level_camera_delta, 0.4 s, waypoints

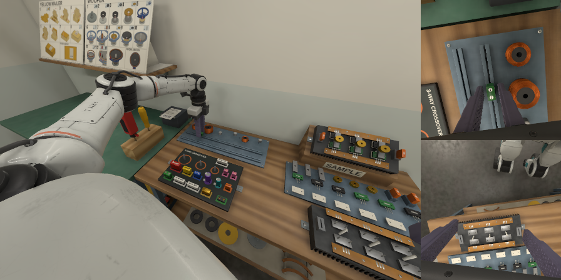R 364 238 25, 0 100 0, -75 0 66, 128. L -53 447 594, 0 100 0, 42 0 91, 29. Base. Head 41 40. Camera 473, 0 64 77, 100 0 0

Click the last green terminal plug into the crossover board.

R500500500 L501501500500500500471 B500500500
